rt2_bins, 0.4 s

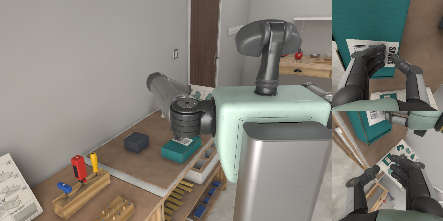R 625 85 1023, 74 37 -56, 29 57 77, 23, tips 0 -28 144, 23 14 146, 0 13 146, -23 14 147. L 650 262 915, 6 11 -99, 52 84 12, 11, tips 0 16 145, 23 -13 146, 0 -13 146, -23 -13 146. Base. Camera -633 275 1654, 91 4 -40, 3 -100 -3

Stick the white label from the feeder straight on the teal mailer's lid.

0 128 128 128 128 128 128 207 128 128 128 128 128 128 128 128 128 128 128 128 122 119 140 128 128 128 230 128 128 128 128 128 128 128 128 128 128 128 128 128 128 128
